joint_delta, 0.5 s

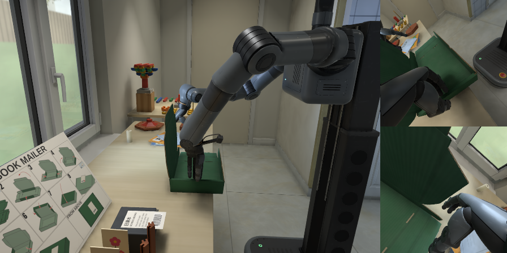R joints 25 39 -34 93 38 -80 37, 569 -235 816, -37 2 -93, 93 -2 -37, 85, tips 17 -5 124, 28 97 125, 6 98 125, -17 98 121. L joints 83 50 -126 86 -42 25 104, 481 133 773, 0 27 -96, -2 96 27, 18, tips 17 -30 123, 25 -64 124, 6 -65 125, -14 -63 120. Torso joints 687. Base. Camera 467 1025 1242, 5 -96 -29, -100 -6 1

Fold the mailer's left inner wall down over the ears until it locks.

R500500500499500500500499t500501500i500499500m500500500r500500500 L479488503479504496491501t500501500i500499501m500500500r500499500 B500500500
